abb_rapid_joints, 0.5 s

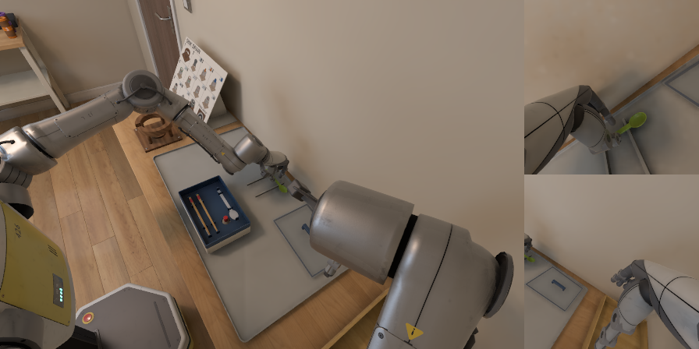R joints 78 71 -29 84 -106 99 -155, 644 -341 389, 0 0 -100, 100 0 0, 104, tips 9 -10 133, 25 112 135, 7 113 135, -11 113 131. L joints 97 35 -116 82 58 -40 93, 818 82 41, 6 0 -100, -100 1 -6, 7, tips 16 -34 134, 17 -67 135, 6 -47 81, -11 -44 71. Torso joints 619. Base. Camera 386 -401 802, 39 52 -76, 84 -54 6
T_ROB_R: MoveAbsJ [78.3,70.9,-29.1,84.2,-105.8,99.0,-154.8], vmax, fine, tool0;
T_ROB_R: g_MoveTo 103.7;
T_ROB_R: Set_thumb [8.8,-10.0,133.1];
T_ROB_R: Set_index [24.9,112.2,134.9];
T_ROB_R: Set_middle [6.5,112.7,135.3];
T_ROB_R: Set_ring [-11.4,113.1,131.3];
T_ROB_L: MoveAbsJ [97.4,34.9,-116.4,81.6,57.6,-40.5,93.2], vmax, fine, tool0;
T_ROB_L: g_MoveTo 7.2;
T_ROB_L: Set_thumb [15.8,-33.9,133.7];
T_ROB_L: Set_index [17.0,-67.0,135.3];
T_ROB_L: Set_middle [6.3,-47.5,80.7];
T_ROB_L: Set_ring [-10.7,-43.6,71.5];
Set_torso [618.9];
Set_base [0.0,0.0,0.0];

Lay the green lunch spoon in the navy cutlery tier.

T_ROB_L: MoveAbsJ [95.3,34.1,-116.1,80.4,55.4,-40.1,94.3], vmax, fine, tool0;
T_ROB_L: g_MoveTo 2.6;
T_ROB_L: Set_thumb [15.8,-36.9,133.7];
T_ROB_L: Set_index [17.0,-62.9,135.3];
T_ROB_L: Set_middle [6.7,-47.3,80.1];
T_ROB_L: Set_ring [-10.6,-43.6,71.6];
Set_base [-0.1,-0.1,0.0];
